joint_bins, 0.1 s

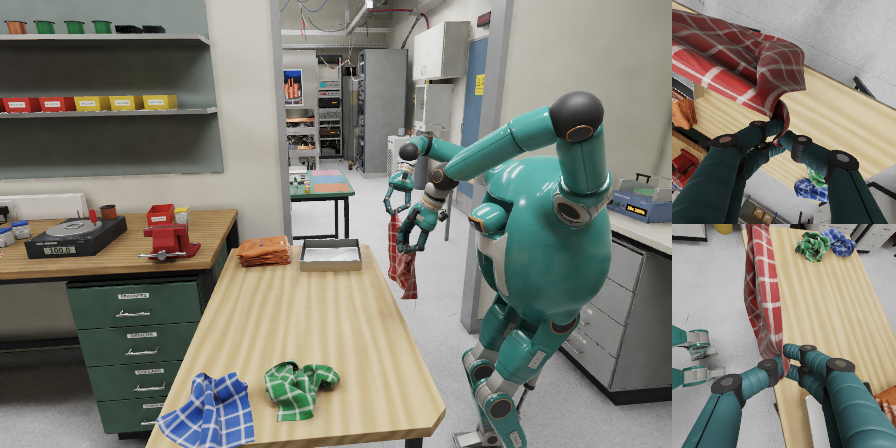R joints 86 83 -62 129 97 -56 76, 416 -136 275, 33 47 -82, 94 -20 26, 0, tips 0 -1 141, 12 6 145, -12 3 144. L joints 144 65 -135 120 -70 34 173, 455 150 256, 33 -23 -91, -28 90 -34, 0, tips 0 3 141, 12 -7 145, -12 -4 144. Torso joints 482. Base. Camera 744 1114 668, -9 -94 -32, -99 10 -2

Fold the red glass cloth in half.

128 127 128 127 128 128 128 0 128 128 128 128 128 128 128 128 128 127 128 128 127 129 128 127 0 128 128 128 128 128 128 128 128 128 128 112 128 128
